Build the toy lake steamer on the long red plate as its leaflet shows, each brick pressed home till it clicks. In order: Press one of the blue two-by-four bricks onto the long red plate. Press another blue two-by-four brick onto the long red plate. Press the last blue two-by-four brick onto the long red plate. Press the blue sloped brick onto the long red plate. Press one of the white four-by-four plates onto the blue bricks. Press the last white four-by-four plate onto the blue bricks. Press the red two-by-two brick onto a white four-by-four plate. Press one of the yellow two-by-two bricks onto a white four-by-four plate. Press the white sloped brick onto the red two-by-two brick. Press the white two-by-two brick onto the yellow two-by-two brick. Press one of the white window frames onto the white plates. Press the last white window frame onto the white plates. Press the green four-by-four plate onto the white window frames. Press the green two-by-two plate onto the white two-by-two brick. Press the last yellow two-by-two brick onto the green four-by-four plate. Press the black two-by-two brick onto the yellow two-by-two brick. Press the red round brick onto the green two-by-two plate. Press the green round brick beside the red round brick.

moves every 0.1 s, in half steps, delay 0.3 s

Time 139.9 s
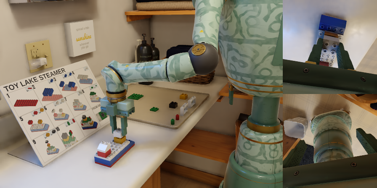C520 R617631563499600500599501512110e673573517 L474616468500600500588500452030e541546443

L500512500
L500518500
L500520500
hold
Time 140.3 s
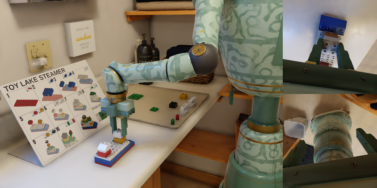C520 R618631563499600500599501512110e673572517 L474617468500600500588500452030e540546444

L502512500
L502506500
L502502500
hold
